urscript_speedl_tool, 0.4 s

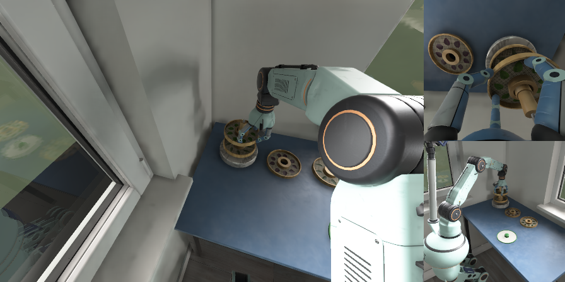R 178 502 460, 0 100 -1, -73 0 69, 76, tips 0 -10 148, 54 35 147, -53 35 147. Base. Camera 1437, 0 75 66, 100 0 0

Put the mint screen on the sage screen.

speedl(in_tool([-0.002, 0.000, 0.014, 0.00, 0.00, 0.00]), a=5)
rq_move(114)
set_thumb([0.000, 0.000, 0.000])
set_index([0.000, 0.000, 0.000])
set_middle([0.000, 0.000, 0.000])
set_base([0.000, 0.000, 0.000])
